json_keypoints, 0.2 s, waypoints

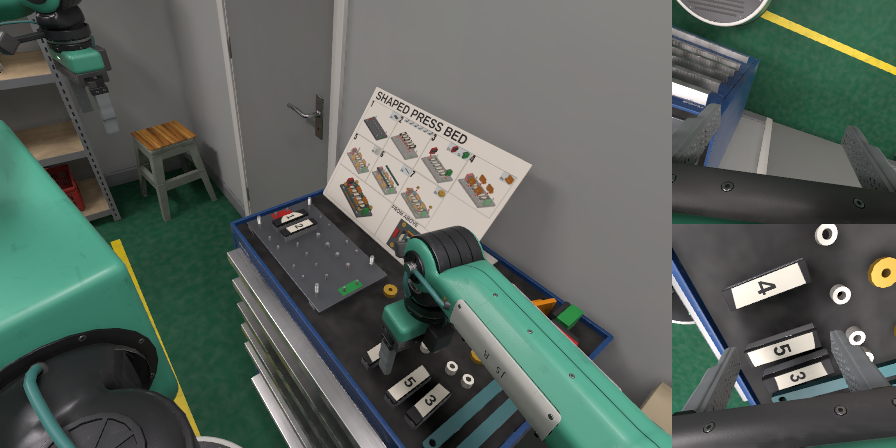R 436 -272 68, -1 0 -100, 93 -36 -1, 82. L 297 379 276, 0 0 -100, 0 100 0, 110. Base. Camera 108 -388 593, 58 50 -64, 69 -73 5
{"right": {"points": [437.5, -272.8, 188.2, 389.0, -254.1, 68.6, 483.9, -290.4, 67.7]}, "left": {"points": [297.4, 379.3, 395.5, 297.1, 444.1, 275.4, 297.3, 314.1, 275.7]}, "base": [0.0, 0.0, 0.000]}

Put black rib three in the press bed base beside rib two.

{"right": {"points": [425.1, -316.7, 180.5, 366.0, -306.1, 61.1, 481.5, -328.5, 59.9]}, "left": {"points": [297.1, 379.0, 395.7, 296.9, 443.9, 275.6, 297.0, 313.9, 275.7]}, "base": [0.0, 0.1, 0.000]}
